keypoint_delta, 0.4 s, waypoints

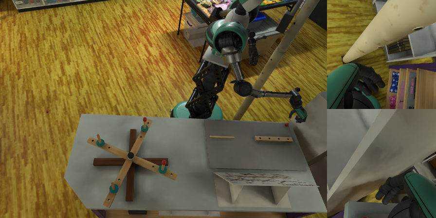R 992 1145 809, 0 100 0, 88 0 -48, 36, tips 15 22 124, 24 72 125, 6 72 125, -10 40 66, -21 39 59. L 832 1131 1351, -27 41 -87, -70 -70 -11, 52, tips 15 -13 124, 21 -80 125, 4 -81 125, -12 -80 121, -27 -83 110. Base. Camera 2077, 6 80 59, 100 -8 0

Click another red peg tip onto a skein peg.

R487564497496500502503501497t500499500i500500500m500500500r500500500l500500500 L500500500t500501500i500500500m500499500r500500500l500501500
